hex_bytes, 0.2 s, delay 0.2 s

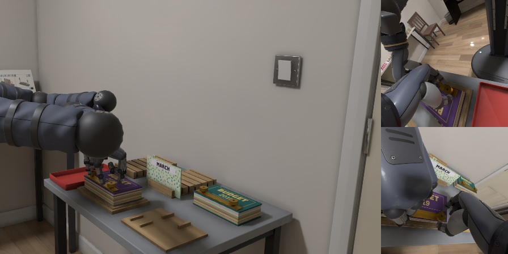R -211 398 1080, 0 100 0, 93 0 37, 19, tips 15 24 124, 15 70 125, 7 44 74, -10 41 66, -22 39 59. L -289 397 1172, 0 100 0, 5 0 100, 19, tips 15 -23 125, 15 -70 125, 6 -44 74, -10 -40 66, -21 -39 60. Base. Camera 482, 1 21 98, 100 -4 0

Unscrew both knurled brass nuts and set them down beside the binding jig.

7FE7FE80C8078127DAE098008008008008008008008008008008008008008008007FD80680B7F18157E0E238017F380080080D800800800800800800800800800800800800800
